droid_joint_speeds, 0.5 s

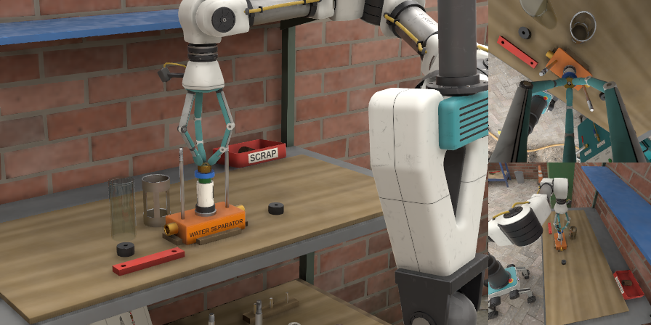R joints 120 34 -106 104 110 -84 160, 591 -105 172, 0 1 -100, -7 -100 -1, 14, tips 0 -14 199, 12 6 199, -12 7 200. Torso joints 287. Base. Camera -491 1066 637, 61 -74 -29, -77 -64 -1

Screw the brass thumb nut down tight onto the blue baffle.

[0.00, 0.00, 0.00, 0.01, 0.00, 0.00, 0.03, 0.92, 0.000, 0.000, 0.000, 0.000, 0.000, 0.000, 0.014, -0.001, -0.005, 0.001, 0.000, 0.000, 0.000]
